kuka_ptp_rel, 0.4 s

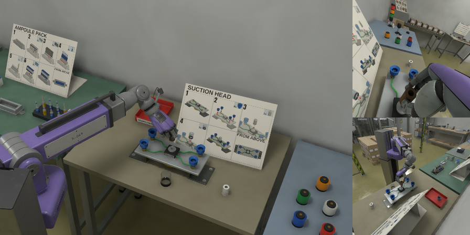R joints 43 91 47 -39 -77 101, 409 -498 169, 21 -23 -95, -69 -72 2, 18, tips 16 31 121, 24 63 122, 6 63 122, -8 29 69, -16 30 59. Torso joints 694. Camera -946 -579 1392, 77 4 -64, 7 -100 3

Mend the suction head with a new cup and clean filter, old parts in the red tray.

PTP_REL {A1 -4.64, A2 1.08, A3 2.8, A4 2.47, A5 5.94, A6 -8.60}
GRIP(3.3)
SET_ring({ring_x 0.2, ring_y 0.0, ring_z -3.9})
SET_little({little_x -0.7, little_y 0.8, little_z -1.9})
